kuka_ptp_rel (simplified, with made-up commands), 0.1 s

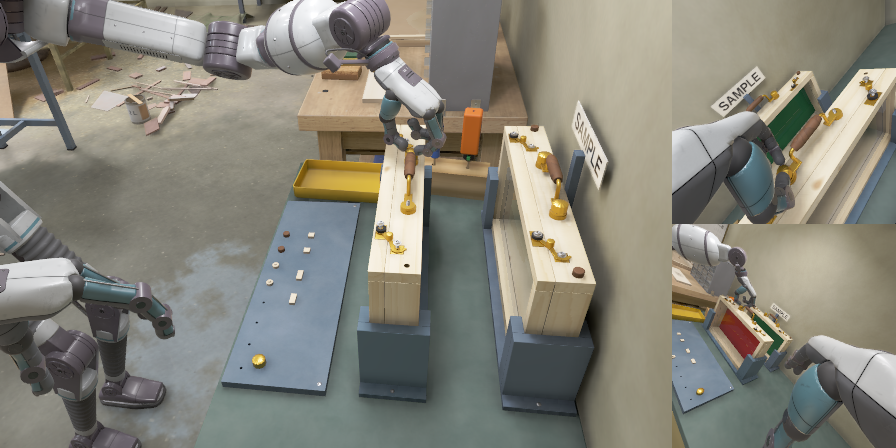R joints 74 99 -54 111 118 -34 -29, 619 -515 348, 25 15 -96, 84 46 30, 119, tips 21 -14 152, 30 130 154, 6 130 155. L joints 90 19 -49 73 46 -76 16, 931 39 270, 0 1 -100, -92 39 1, 4, tips 24 -40 133, 27 -75 135, 8 -54 93. Torso joints 472. Base. Camera 952 -829 783, -16 77 -62, 99 15 -6

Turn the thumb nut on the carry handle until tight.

R: PTP_REL {A1 -0.10, A2 -0.08, A3 -0.10, A4 -0.04, A5 -0.05, A6 0.07, A7 -0.03}
L: PTP_REL {A1 1.19, A2 -0.07, A3 -0.83, A4 -3.30, A5 6.97, A6 0.76, A7 -10.69}
L: GRIP(2.8)
SET_torso({t1 1.0})
